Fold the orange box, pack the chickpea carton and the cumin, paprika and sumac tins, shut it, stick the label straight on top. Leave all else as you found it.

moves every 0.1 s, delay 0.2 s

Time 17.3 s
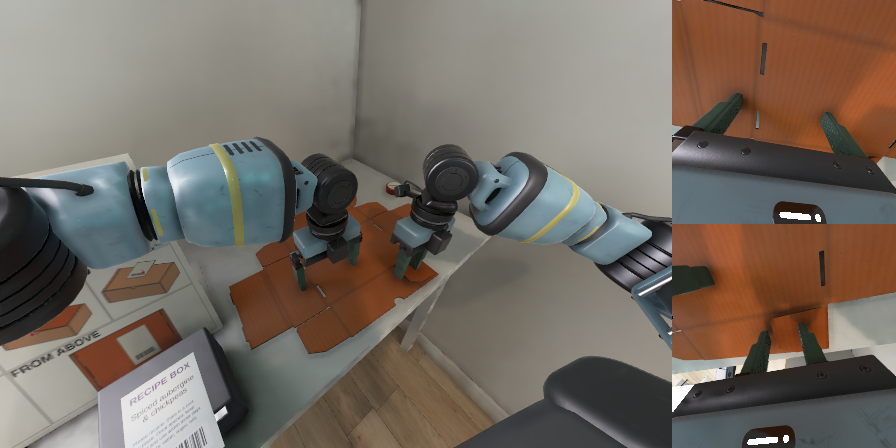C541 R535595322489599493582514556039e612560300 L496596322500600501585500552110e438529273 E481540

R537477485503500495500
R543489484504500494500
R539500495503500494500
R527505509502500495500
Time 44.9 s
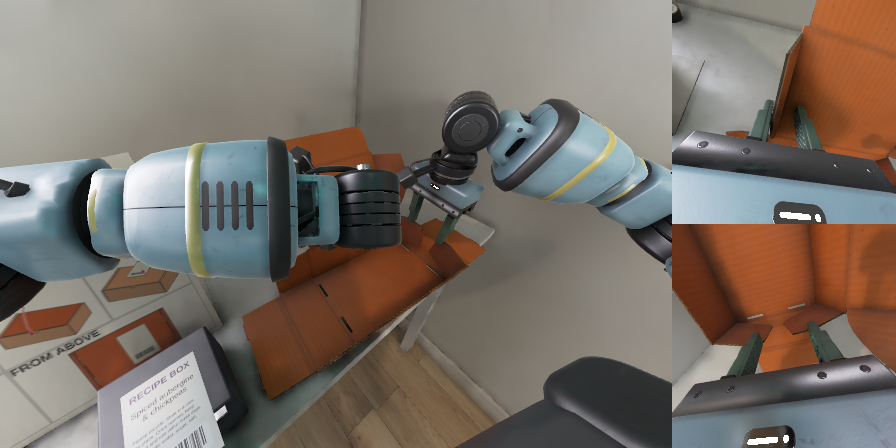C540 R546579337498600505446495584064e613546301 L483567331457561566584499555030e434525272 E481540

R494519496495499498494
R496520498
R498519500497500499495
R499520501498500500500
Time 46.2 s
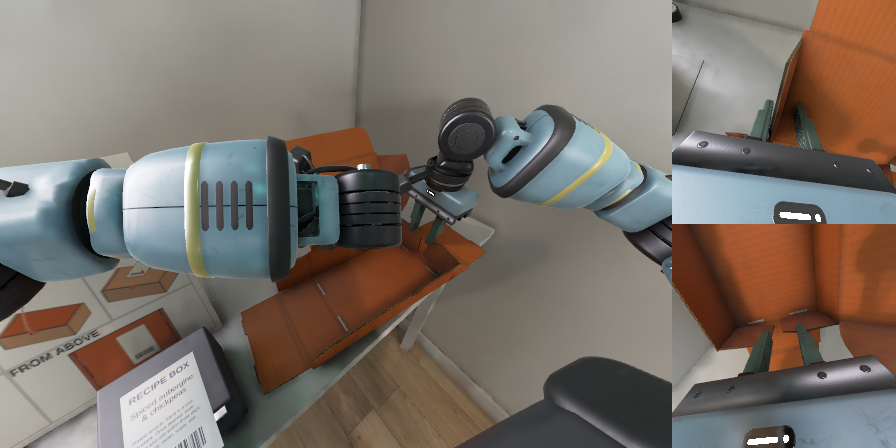C540 R544581335498600506447493584035e613546301 L484567331458562567584499554030e434525272 E481540

Le510473492
Le512473491
L498502503e513474490
Le509485494
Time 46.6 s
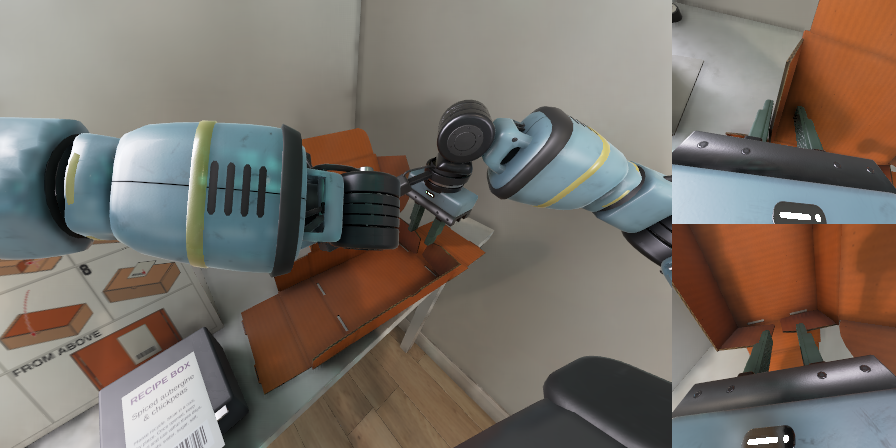C540 R544582335498600506447493584034e613547301 L484567331458561567584499554030e437514269 E481540

hold
hold
L505492486494501495529e485503500
L506483470489503490500e471499496
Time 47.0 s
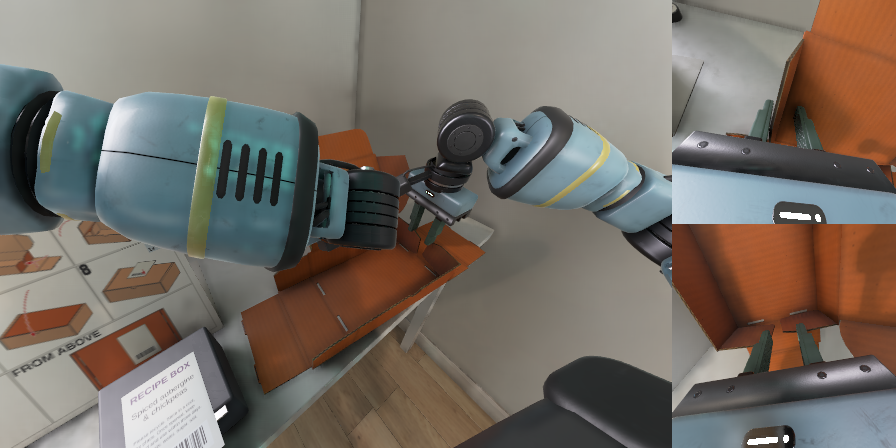C540 R543581335498600506447493584035e613547301 L483567331458561567584499554031e440507266 E481540

L491485466490503490500
L475494468492502492500
L463502471493501492500
R499517501497500500500 L459508476493501492500e446505480
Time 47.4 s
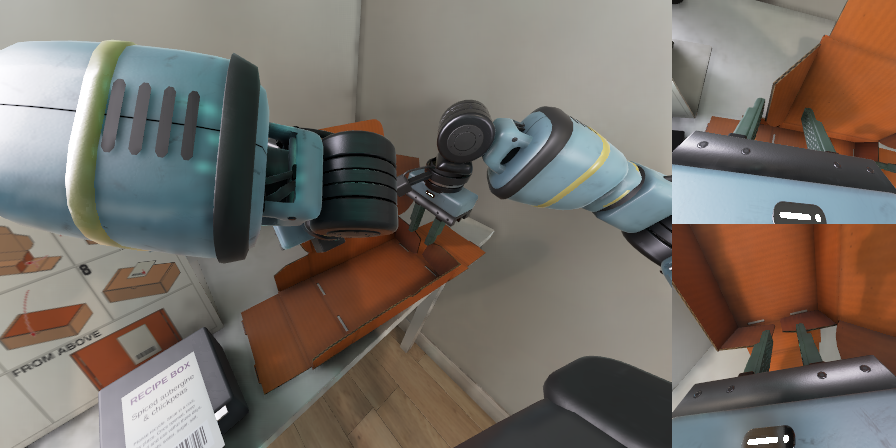C540 R544582335498600506447494584033e613547301 L483562320467573561586495552059e429506264 E481540

L465520491491501492500e455514485
L475530507488501491500e468524494
L484540516485501490500e480530502
L492545517486501491500
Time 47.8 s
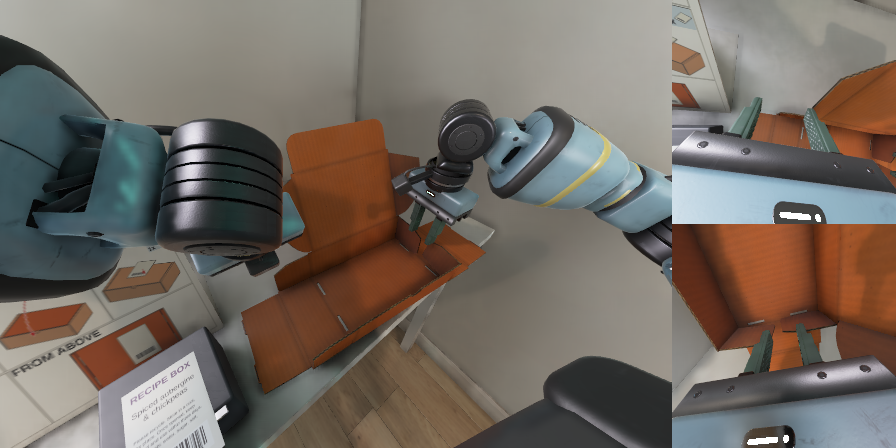C540 R544581335497600506447494584034e613547301 L468565310478582553586490550060e408508257 E481540

L502543507489501493500
L511538494491501496500
L520522483494501500500
L528508477496500502500e520498511
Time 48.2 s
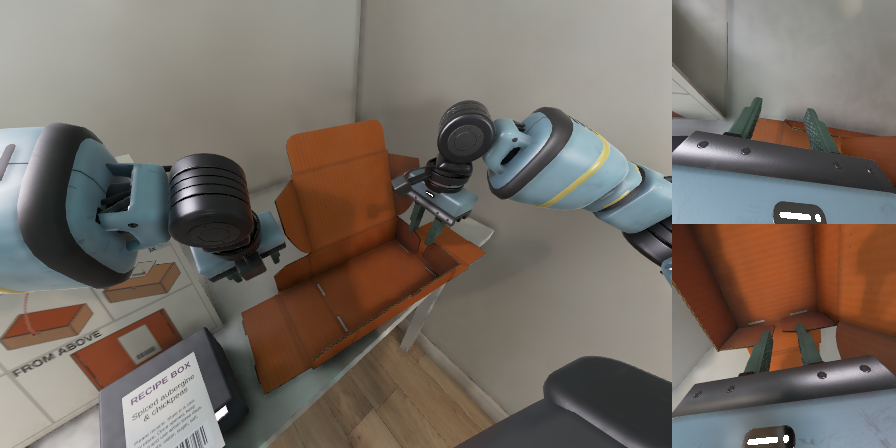C540 R544582335497600505447494584033e613547301 L464583315490593536585489551060e402522259 E481540

L535506485497500504500e531494515
L539505499497500505500e543496519
L539505512497500505500e548499519
L536505522497500505500
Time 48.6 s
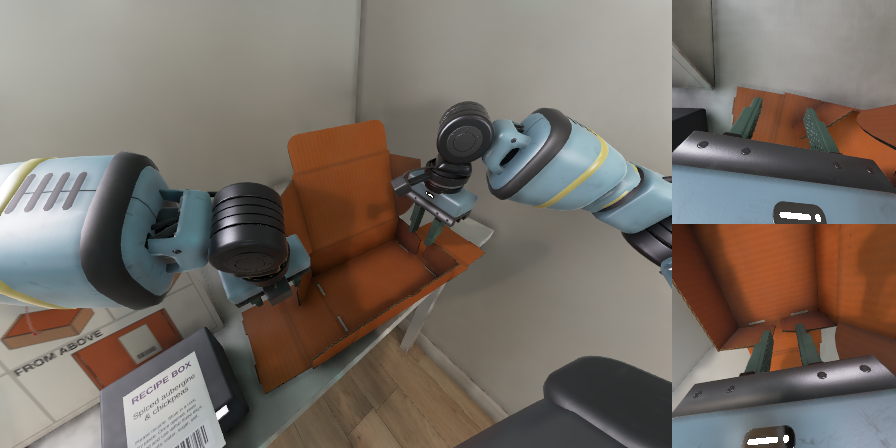C540 R544582335497600505447494584032e613547301 L473588307491595531585492551059e410523264 E481540

L529505531
L522501535
L509497526
L500492511
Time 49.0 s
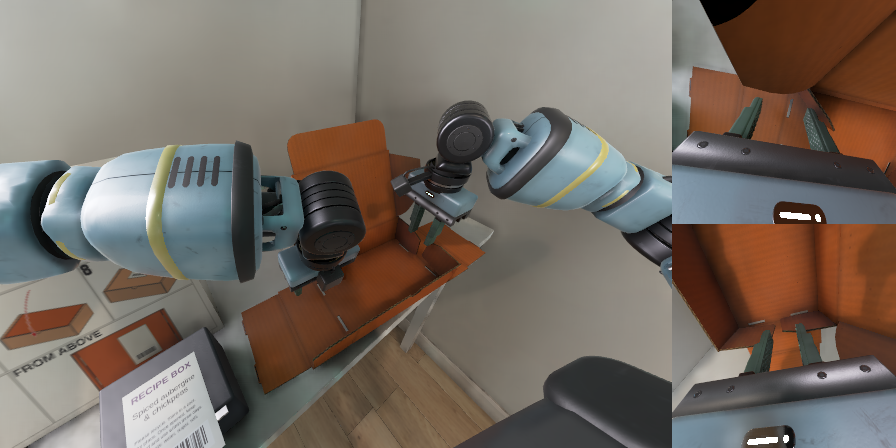C540 R543582335497600505447494584033e613547301 L490589315485595527586499552059e429525271 E481540

L496478493496500498500
L497467477492500495500
L498470463491500494500e479484491
L497482454492500495500e477486490
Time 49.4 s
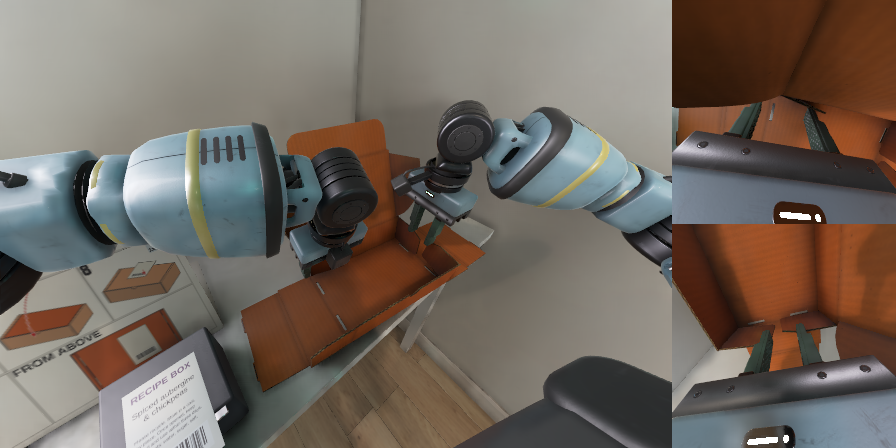C540 R543582335497600505447494584033e613547301 L492586320485595526586500551060e431524271 E481540

L497491449492500496500e478491491
L497496447492500496500
L496498446492500496500
L496501447492500496500
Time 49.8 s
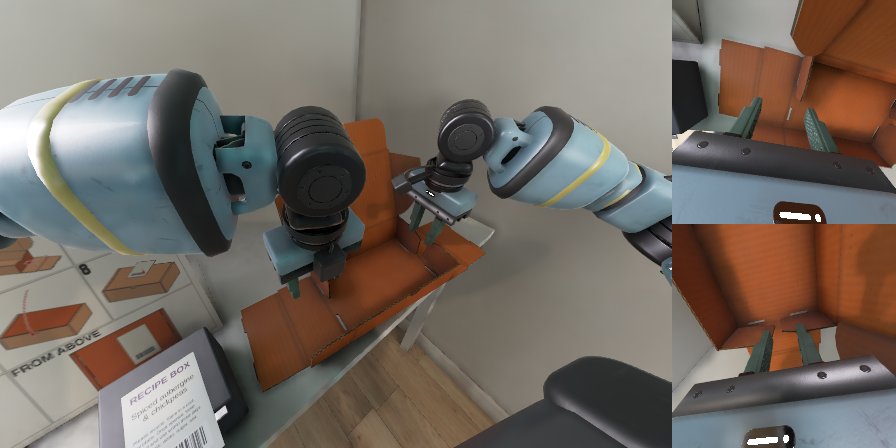C540 R543581335497600505447494584033e613547301 L491574299494599513586499551060e422518267 E481540

L498512454493499497500
L500525464495500498500
L501536483497500499500e498516504
L499539503e499519505
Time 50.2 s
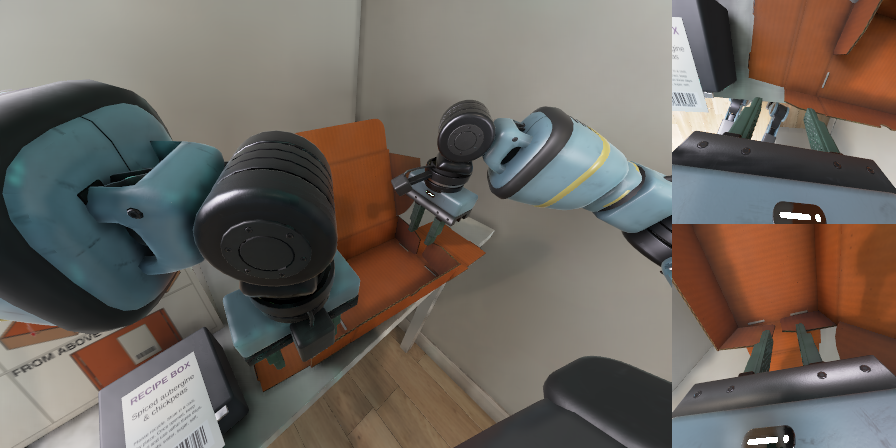C540 R543582335497600505447494584033e613547301 L490574279499600505586499551060e414519265 E481540

L494526523e496516503
L490509536e494508499
L499501540
L514501539
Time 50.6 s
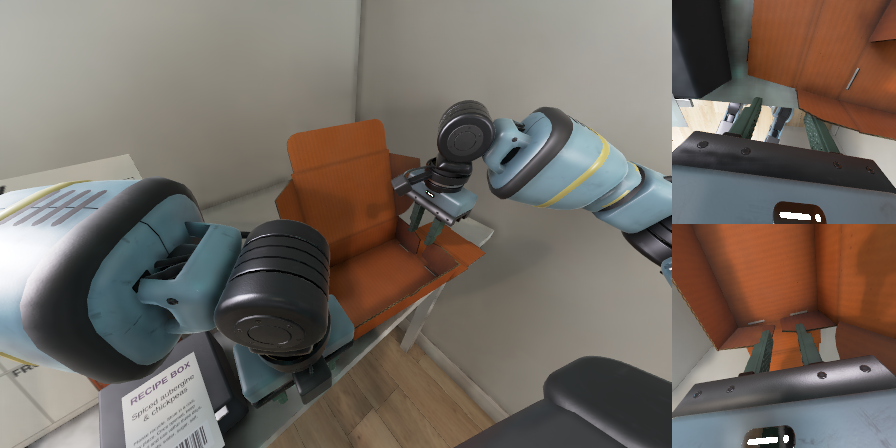C540 R543582335497600505447494584033e613547301 L489589276500600501586499551059e413527266 E481540

L527501533
L535501526
L540501515
L539500505e536497507
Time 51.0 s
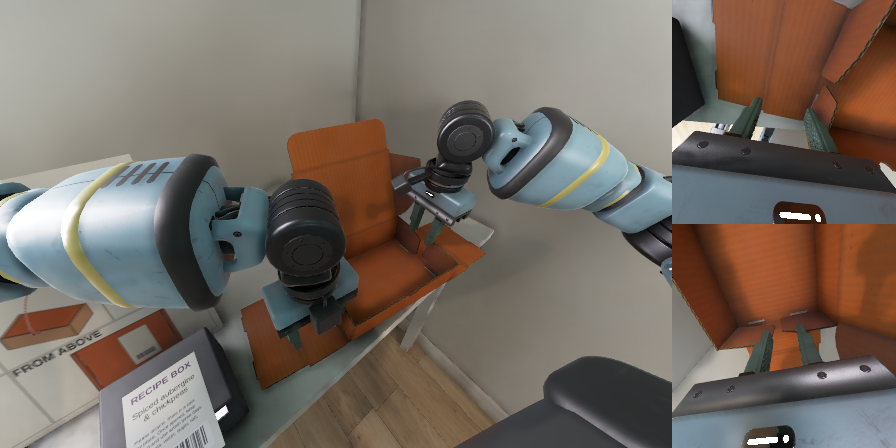C540 R543582335497600506447494584033e613547301 L492589290500600501586500551059e420529270 E481540

L524498501
L506493501
L490478502
L478466504500500499530
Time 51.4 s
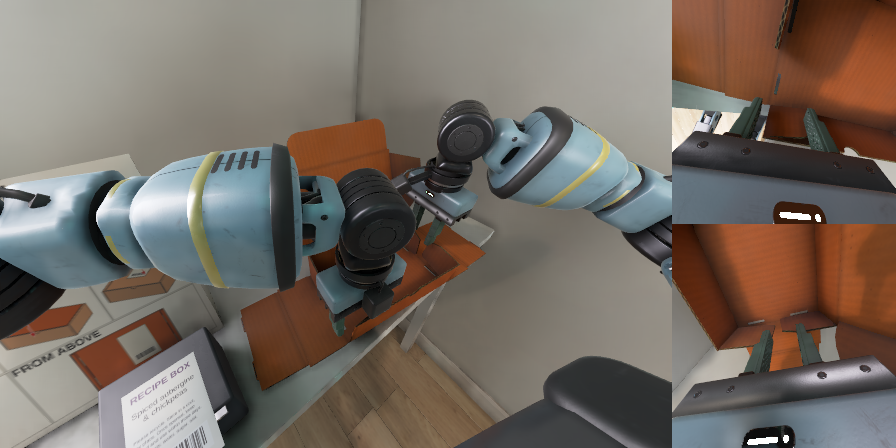C540 R543582335497600505447494584033e613547301 L508588294500600501586500551059e435528273 E481540

L466473502500500498500
L457489498500500498500
L452500495501500498500e451499483
L452507494501500497500
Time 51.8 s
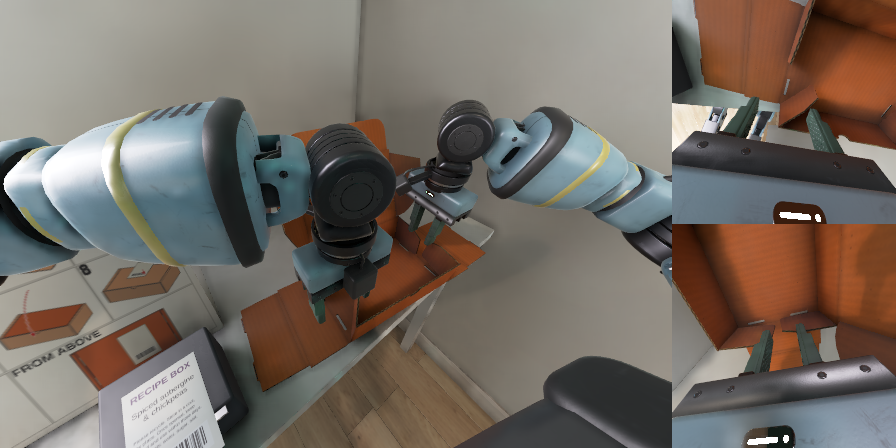C540 R543582335497600505446494584033e613547301 L500577294501600501586498552075e425523270 E481540

L455516495501500497500
L462527496
L478539499500500499500
L493545501
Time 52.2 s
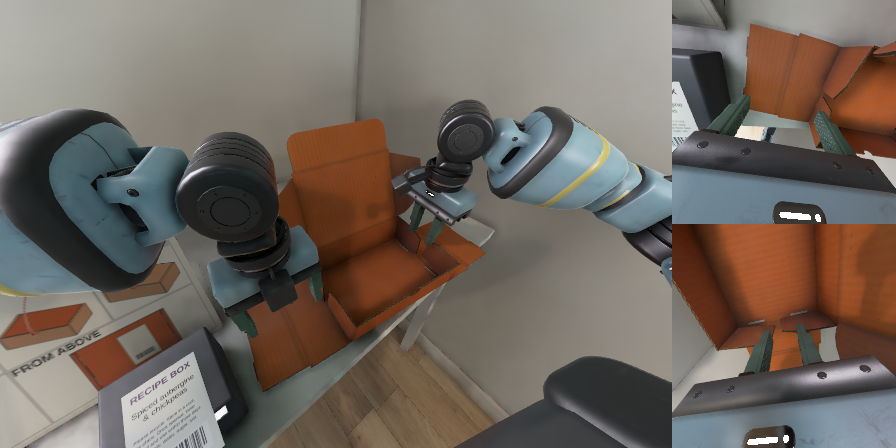C540 R543582335497600505446494584033e613547301 L479579291506600504586493551090e404526262 E481540

L499535502e500515502
L500520502
L501509502
hold
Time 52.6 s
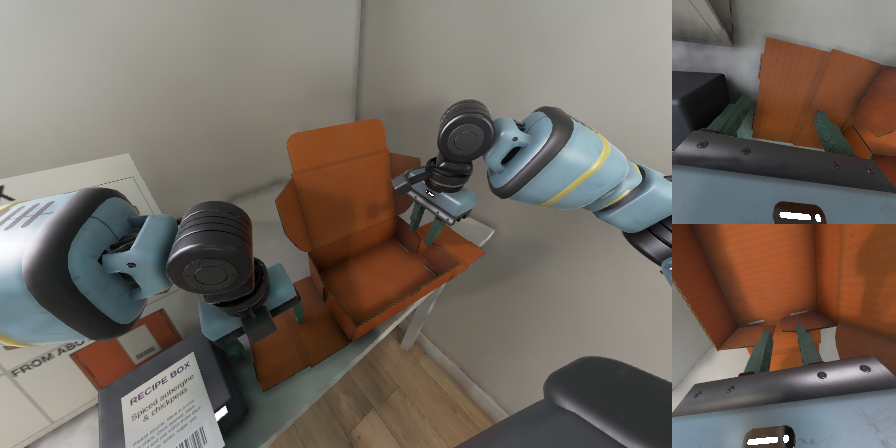C540 R543582335497600505446494584033e613547301 L473596290507600504585492551090e398535260 E481540

hold
hold
L505506506501501498500
L508505510
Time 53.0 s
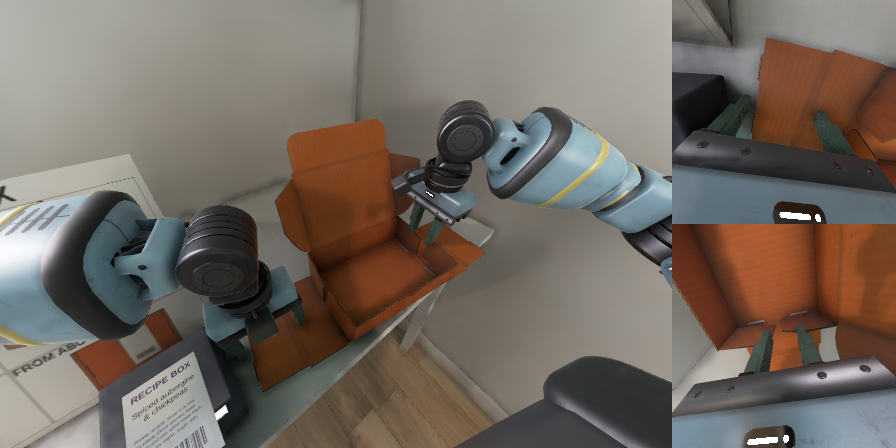C540 R543582335497600505447494584033e613547301 L473596291505600504586494551089e399535260 E481540

L509504511
L507503509
L505497507
L505489507
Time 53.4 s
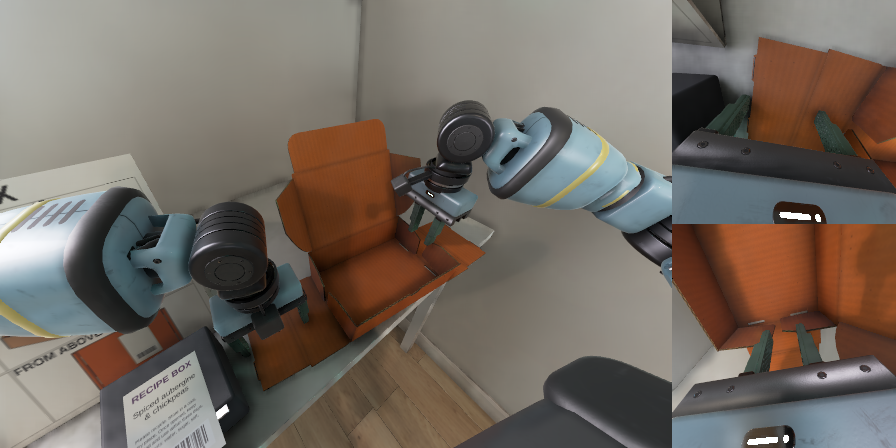C540 R543582335497600506447494584033e613547302 L475596292504600503586495551091e402535262 E481540

L507482507
L510479508
L514479510
L517482512
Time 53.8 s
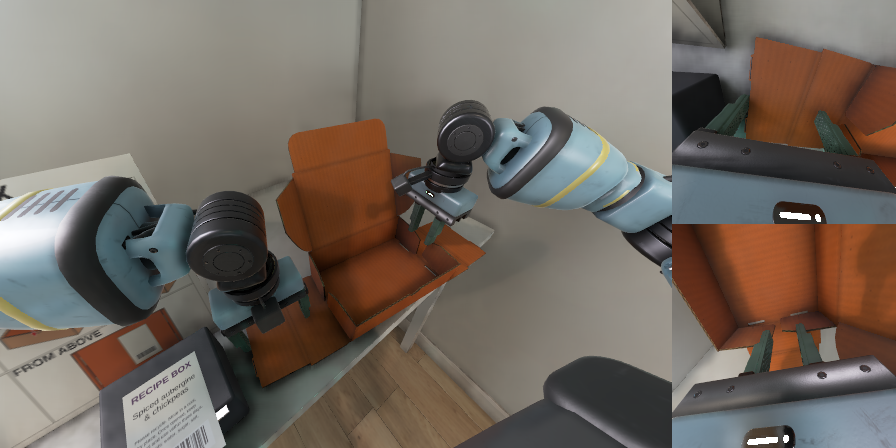C540 R544582335497600505447494584033e613547301 L475593293505600503586494551092e402533262 E481540

L519485514501500498507
L517489512
L498498501e492497495
L478509490
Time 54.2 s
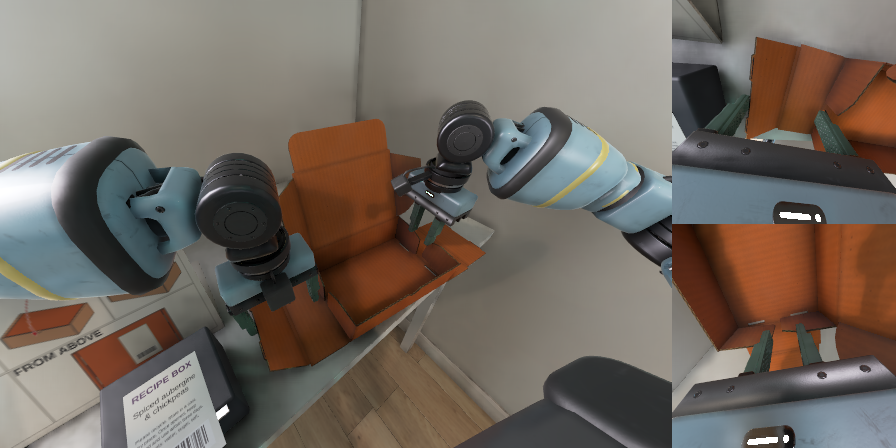C540 R543582335497600506447494584033e613547302 L480583296504600502586496551092e407529264 E481540

L476527488
L486540493
L494530498
L499511501
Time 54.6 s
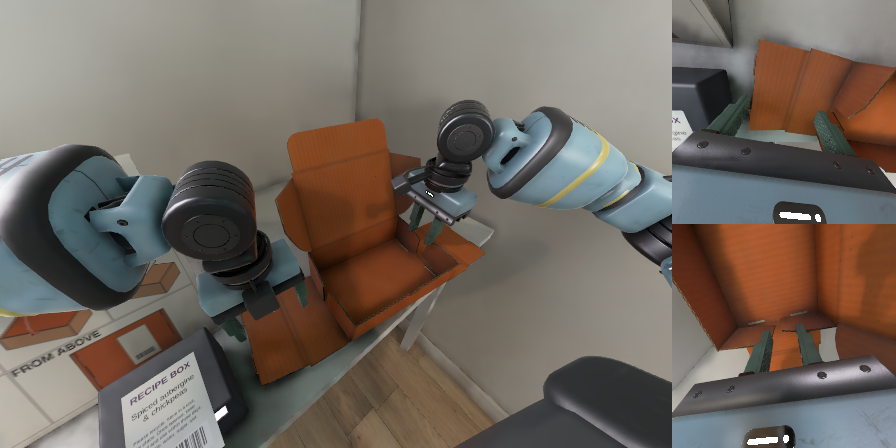C540 R543582335497600505446494584033e613547301 L474587292506600504586492551090e400531260 E481540

hold
hold
hold
hold
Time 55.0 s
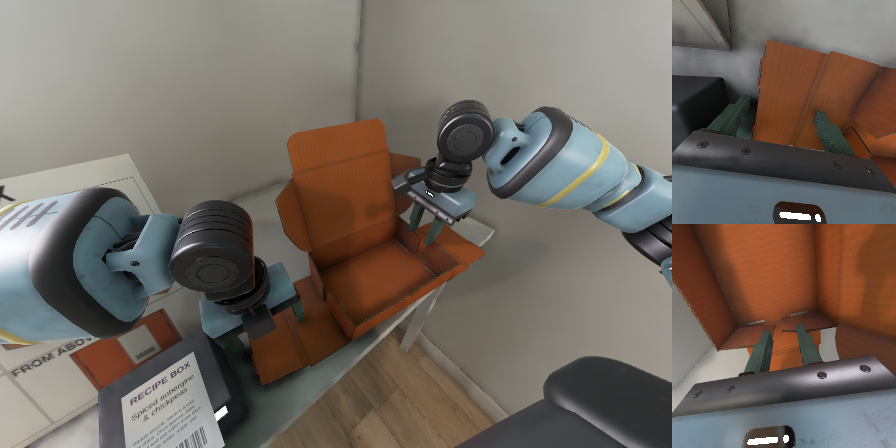C540 R543582335497600505446494584033e613547301 L473595291506600504586492551090e398536260 E481540

L500500502
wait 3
L502504503499501500490
L505505504
L507494506
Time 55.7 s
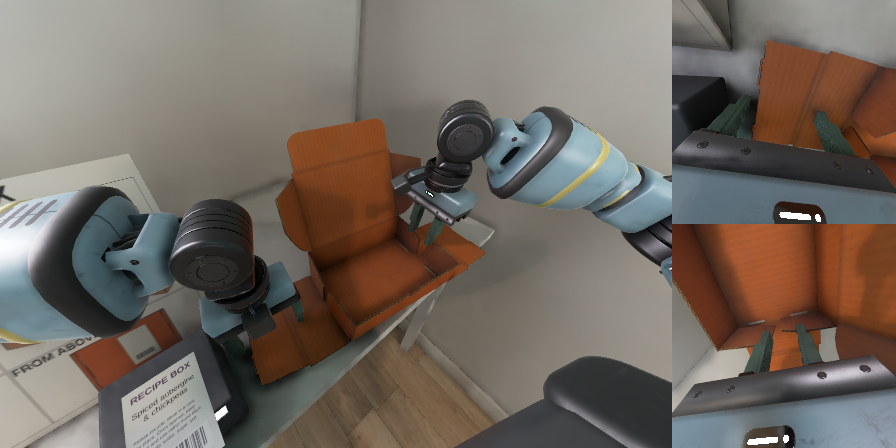C540 R543582335497600505446494584033e613547301 L473594291506600504586492551090e398535260 E481540

L508480507500500500490e509487504
L511477509499500501500e513484506
L515483511499501502460e519486509
L512492509498501503460
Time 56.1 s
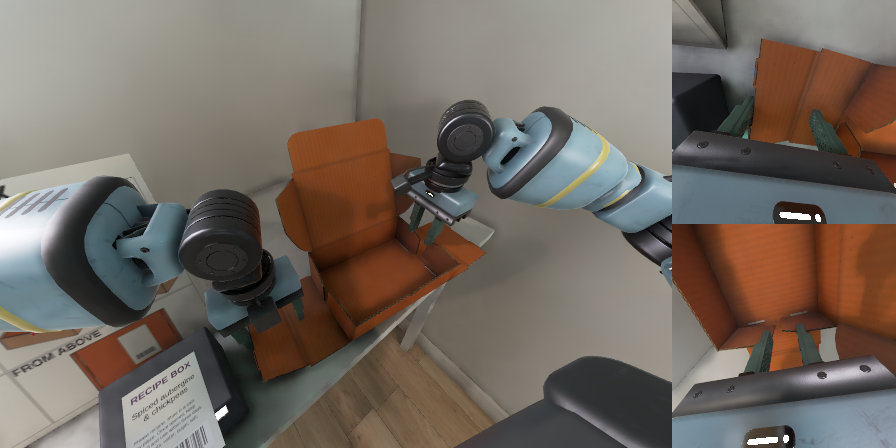C540 R543582335497600505446494584033e613547301 L475593292506600503586493550075e401533261 E481540

L508500506498500504460
L503503503498500503460
L500502502499500501472
hold
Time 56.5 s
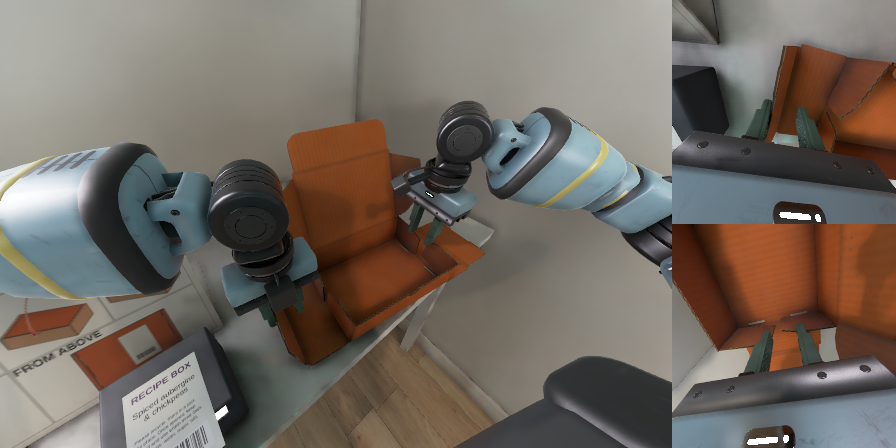C540 R543582335497600505447494584033e613547301 L479587295501600500587499550028e408530265 E481540

L499499502
L502486504
L506472506
L514468510
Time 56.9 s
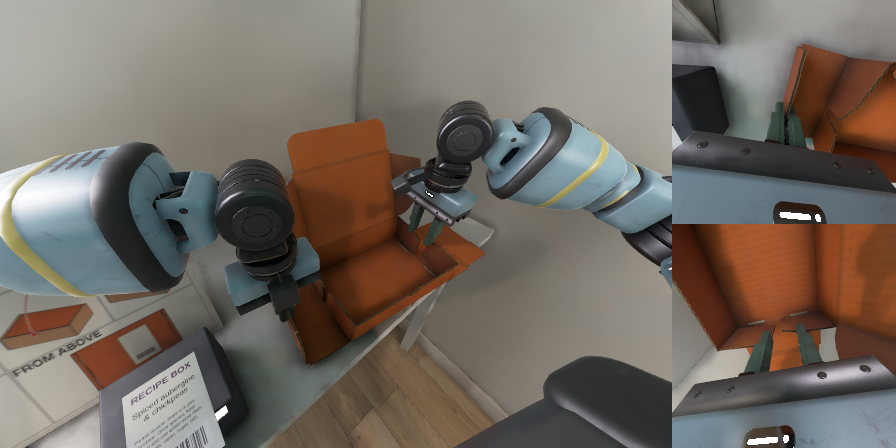C540 R543582335497600505446494584033e613547301 L479587295500600500587500550002e409529265 E481540

L521472514
L525480517
L527487518
L523494515e526492506
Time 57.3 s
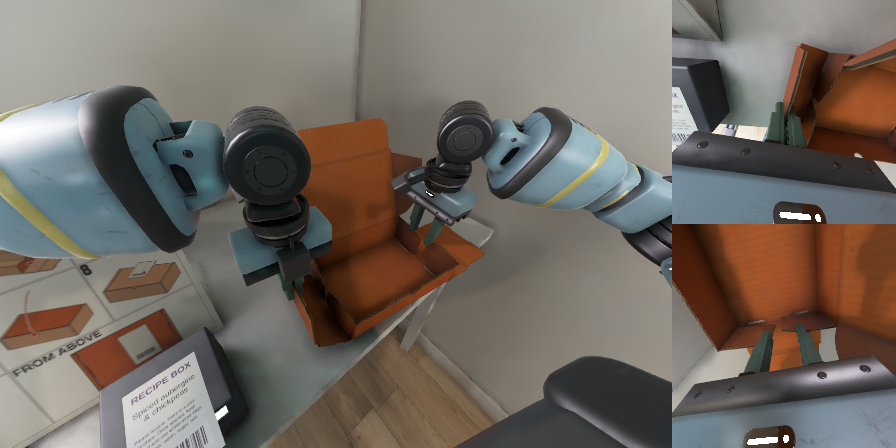C540 R543582335497600505447494584033e613547301 L485574298500600499587501550002e415523267 E481540

L518498513e519495504
L512501509
L506502506501500499540
L502502503501500499540
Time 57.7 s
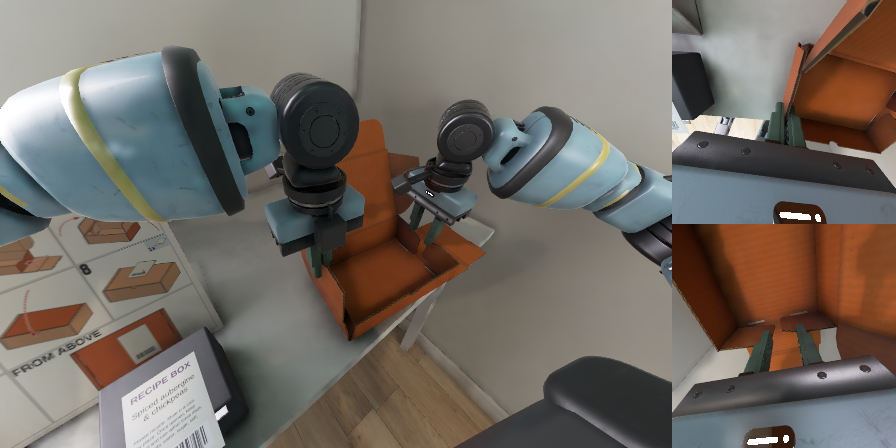C540 R543582335497600506447494584034e613547301 L494569304500600499587501550002e426521269 E481540

L497500501502500500540
L483491495506500501539
L468482490510499501515
L458485487512499500500
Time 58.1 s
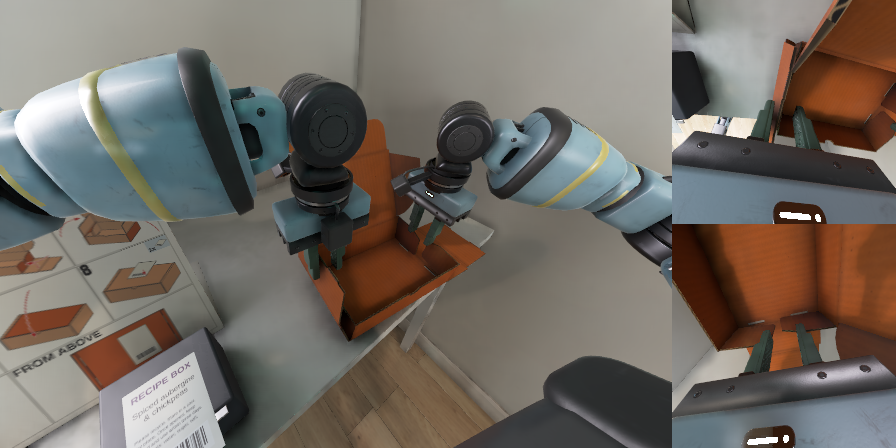C540 R543582335497600505447494584033e613547301 L495569304500600500587500550035e427521270 E481540

L454496487512500500492
L454506488512499500500e451500472
L459513490512499500500e454504471
L473522497511499499500
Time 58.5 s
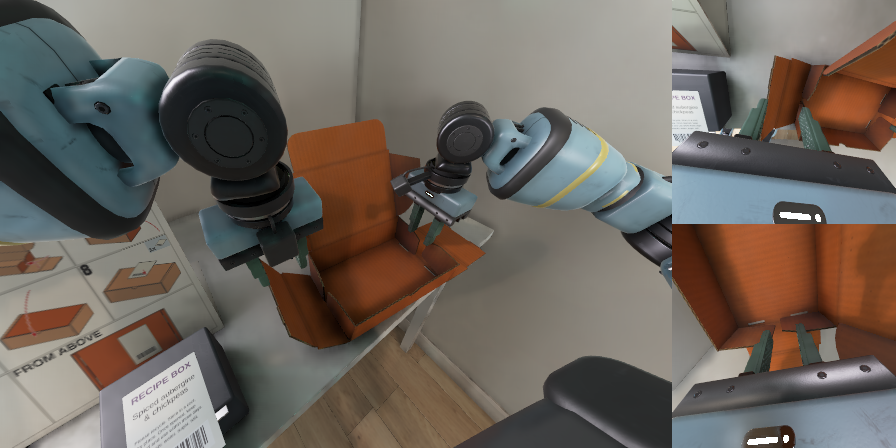C540 R543582335497600505446494584033e613547301 L481564299499599516586493550045e407517261 E481540

L488526503510499499500
L497518504506499500500
hold
hold
